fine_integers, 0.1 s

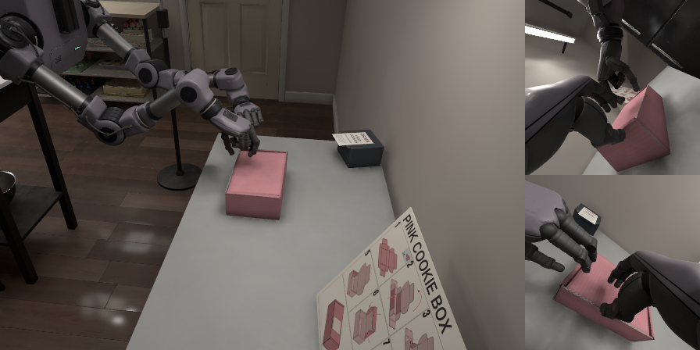R 679 -234 913, 11 0 -99, 99 -3 11, 40, tips 15 20 124, 23 74 125, 5 74 125, -11 40 66, -27 38 60. L 693 -147 902, 37 -66 -66, -10 68 -73, 42, tips 15 -18 124, 23 -75 125, 5 -75 125, -11 -40 66, -27 -38 60. Base. Camera 841 -1226 1506, -8 83 -56, 99 11 2
67917,-23365,91306,21928,21318,1238,3959,1527,1982,12411,2296,7442,12533,500,7440,12493,-1130,4006,6610,-2703,3755,5967,69266,-14666,90185,-3436,25862,-11023,4188,1514,-1830,12449,2301,-7491,12503,500,-7547,12521,-1130,-4004,6604,-2704,-3762,5990,0,0,0

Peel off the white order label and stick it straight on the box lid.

67929,-23357,91286,21924,21316,1244,4008,1536,1966,12412,2305,7438,12535,500,7421,12487,-1133,4014,6611,-2703,3751,6017,69279,-14671,90164,-3436,25860,-11023,4171,1525,-1824,12451,2305,-7489,12545,500,-7586,12550,-1132,-4003,6614,-2732,-3756,5936,639,236,173
